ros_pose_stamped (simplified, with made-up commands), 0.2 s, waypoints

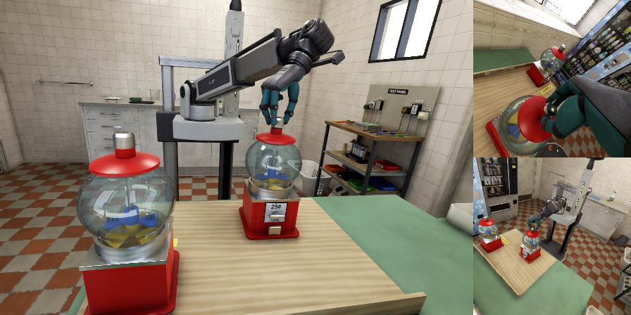R 679 187 314, 0 0 -100, 37 -93 0, 28, tips 16 26 122, 24 69 123, 6 69 124, -8 29 64, -18 31 56. Base. Camera 1234 -17 401, -93 17 -32, 16 98 6
pose: {position: {x: 0.6792, y: 0.1875, z: 0.3143}, orientation: {x: -0.983, y: -0.186, z: -0.001, w: 0.002}}
gripper: {position: 0.0278}
thumb: {thumb_x: 0.0162, thumb_y: 0.0262, thumb_z: 0.1218}
index: {index_x: 0.0241, index_y: 0.0688, index_z: 0.1234}
middle: {middle_x: 0.0059, middle_y: 0.0690, middle_z: 0.1238}
ring: {ring_x: -0.0083, ring_y: 0.0285, ring_z: 0.0639}
little: {little_x: -0.0178, little_y: 0.0312, little_z: 0.0560}
base: {forward: 0.0000, left: 0.0000, turn_left: 0.000}

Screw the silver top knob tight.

pose: {position: {x: 0.6787, y: 0.1875, z: 0.3142}, orientation: {x: -0.926, y: -0.378, z: 0.000, w: 0.004}}
gripper: {position: 0.0310}
thumb: {thumb_x: 0.0153, thumb_y: 0.0232, thumb_z: 0.1218}
index: {index_x: 0.0240, index_y: 0.0714, index_z: 0.1234}
middle: {middle_x: 0.0057, middle_y: 0.0716, middle_z: 0.1237}
ring: {ring_x: -0.0078, ring_y: 0.0285, ring_z: 0.0645}
little: {little_x: -0.0170, little_y: 0.0312, little_z: 0.0562}
